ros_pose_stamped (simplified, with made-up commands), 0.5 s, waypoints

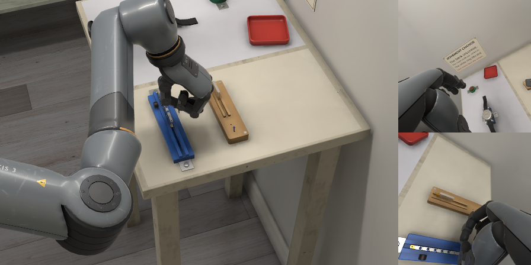R 585 -135 906, -27 14 -95, 76 -58 -30, 0, tips 17 38 107, 24 51 109, 6 44 71, -13 40 64. L 573 99 1173, 0 0 -100, -100 0 0, 96, tips 17 13 122, 29 -106 123, 6 -107 125, -18 -107 121. Base. Camera 163 -846 1798, 36 55 -76, 84 -55 0
right_pose: {position: {x: 0.5845, y: -0.1351, z: 0.9064}, orientation: {x: -0.883, y: -0.443, z: 0.090, w: 0.123}}
right_gripper: {position: 0.0000}
right_thumb: {thumb_x: 0.0169, thumb_y: 0.0376, thumb_z: 0.1074}
right_index: {index_x: 0.0243, index_y: 0.0511, index_z: 0.1088}
right_middle: {middle_x: 0.0056, middle_y: 0.0441, middle_z: 0.0711}
right_ring: {ring_x: -0.0132, ring_y: 0.0402, ring_z: 0.0637}
left_pose: {position: {x: 0.5732, y: 0.0988, z: 1.1732}, orientation: {x: 0.707, y: -0.707, z: 0.000, w: 0.000}}
left_gripper: {position: 0.0960}
left_thumb: {thumb_x: 0.0169, thumb_y: 0.0127, thumb_z: 0.1220}
left_index: {index_x: 0.0291, index_y: -0.1060, index_z: 0.1235}
left_middle: {middle_x: 0.0056, middle_y: -0.1069, middle_z: 0.1246}
left_ring: {ring_x: -0.0180, ring_y: -0.1070, ring_z: 0.1210}
base: {forward: 0.0000, left: 0.0000, turn_left: 0.000}

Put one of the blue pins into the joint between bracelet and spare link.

right_pose: {position: {x: 0.5680, y: -0.1285, z: 0.9025}, orientation: {x: -0.884, y: -0.443, z: 0.090, w: 0.122}}
right_thumb: {thumb_x: 0.0172, thumb_y: 0.0391, thumb_z: 0.1066}
right_index: {index_x: 0.0243, index_y: 0.0495, index_z: 0.1079}
right_middle: {middle_x: 0.0056, middle_y: 0.0441, middle_z: 0.0710}
right_ring: {ring_x: -0.0131, ring_y: 0.0402, ring_z: 0.0641}
left_pose: {position: {x: 0.5729, y: 0.0988, z: 1.1734}, orientation: {x: 0.707, y: -0.707, z: 0.000, w: 0.000}}
